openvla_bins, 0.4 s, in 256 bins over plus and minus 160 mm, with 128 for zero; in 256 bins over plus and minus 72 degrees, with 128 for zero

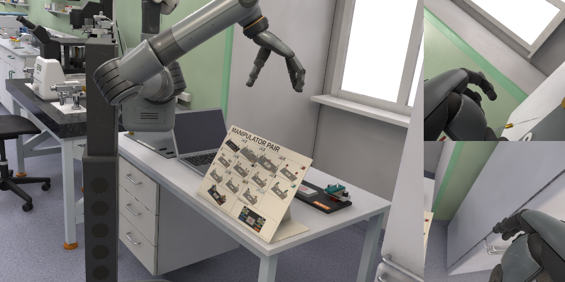R 157 -146 1080, -7 95 31, 100 7 2, 96, tips 17 -13 122, 29 106 123, 6 107 125, -18 107 121. L -166 -105 2377, 30 45 84, -58 79 -21, 38, tips 17 -9 114, 27 -83 116, 6 -44 75, -13 -40 66. Base. Camera 715, 7 -95 -31

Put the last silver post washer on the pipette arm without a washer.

128 128 128 128 128 128 255 128 128 128 128 128 128 128 128 128 128 128 128 136 129 136 128 128 128 124 128 133 135 129 122 135 128 128 128 128 128 128 128 128 128
